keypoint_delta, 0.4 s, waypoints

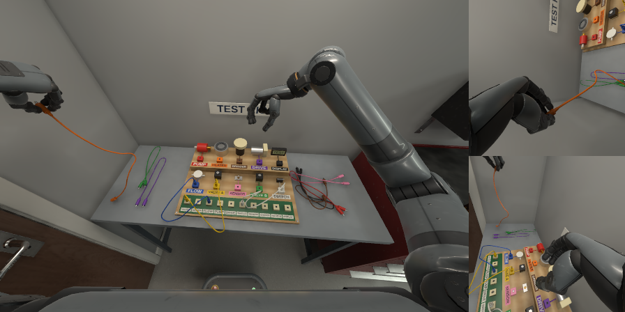R 80 307 412, -25 94 -24, -72 -1 70, 37, tips 17 20 124, 26 73 125, 6 73 125, -13 41 66. L -470 208 346, -58 77 28, -52 -8 -85, 7, tips 17 -33 123, 24 -57 125, 6 -56 125, -13 -42 57. Base. Head 0 49. Camera 643, 0 75 66, 100 0 0

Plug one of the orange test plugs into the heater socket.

R500500500497500503503500497t500500500i500500500m500500500r500500500 L505422462514480570516476552t501487496i499507497m500508496r500499499 B500500500
